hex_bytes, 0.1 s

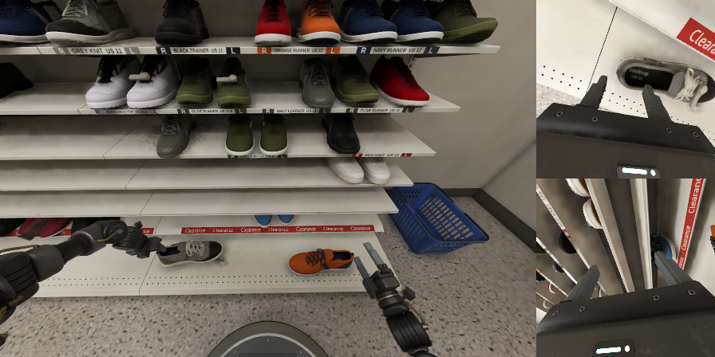R 326 607 284, -18 0 98, 0 100 0, 95. L -515 794 386, -5 97 25, 98 0 22, 61. Base. Head 0 42. Camera 1073, 0 67 74, 100 0 0

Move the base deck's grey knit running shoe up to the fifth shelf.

80080080080080080023A8068028C180080080072B800800800800800
